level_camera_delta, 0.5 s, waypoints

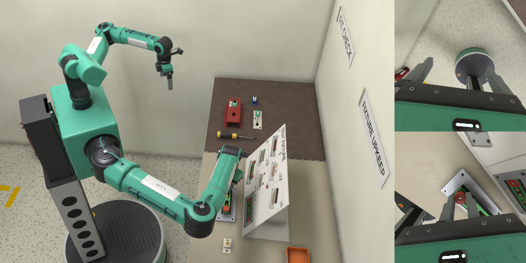R 115 1372 1015, -1 100 -1, 76 0 -64, 23. L -177 1207 1554, 0 100 0, 39 0 -92, 110. Base. Camera 1437, -1 71 70, 100 2 0

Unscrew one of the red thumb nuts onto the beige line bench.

R500500500500486500512 L500502500 B500500500
